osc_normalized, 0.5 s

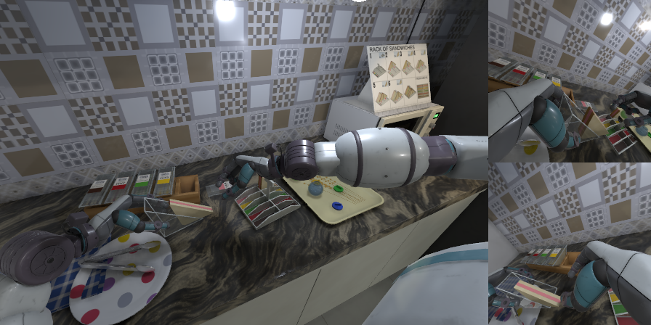R 590 -254 180, 14 77 -62, 97 -22 -5, 22, tips 21 29 153, 22 88 155, 9 54 93. L 621 -67 147, -18 -82 -55, -98 21 1, 51, tips 22 -21 153, 30 -93 155, 6 -93 154. Base. Head -34 35. Camera 176 -50 595, 68 -46 -57, -56 -83 0

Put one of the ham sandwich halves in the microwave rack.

[-0.041, 0.353, -0.022, 0.049, -0.009, -0.042, 0.64, 0.000, 0.000, 0.000, 0.000, 0.000, 0.000, 0.000, 0.000, 0.000, 0.000, 0.000, 0.000, 0.000, 0.000, 0.000, 0.38, 0.000, 0.000, 0.000, 0.000, 0.000, 0.000, 0.000, 0.000, 0.000, 0.000, 0.000, 0.000, 0.000, 0.000]
